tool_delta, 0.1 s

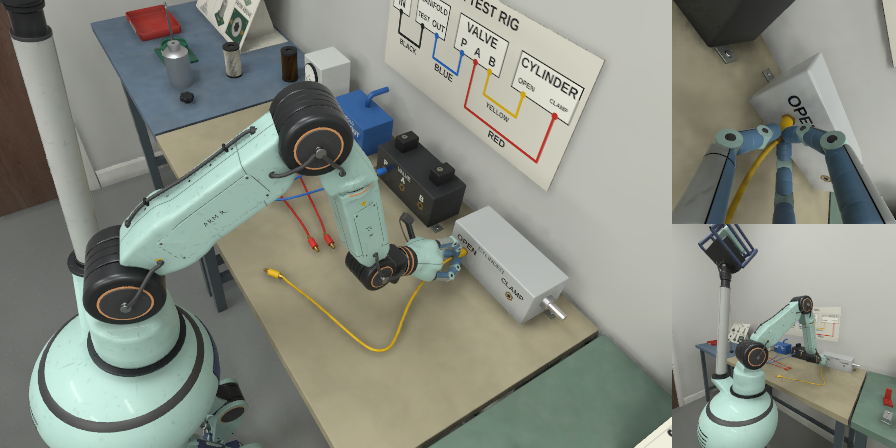R 279 872 731, 78 42 46, 62 -45 -64, 5, tips 0 -12 145, 6 4 142, -10 6 145. Base. Camera 924, 2 73 68, 100 -2 0

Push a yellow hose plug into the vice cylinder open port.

R503501511500500500495t500507497i495497498m511494494 B500500500
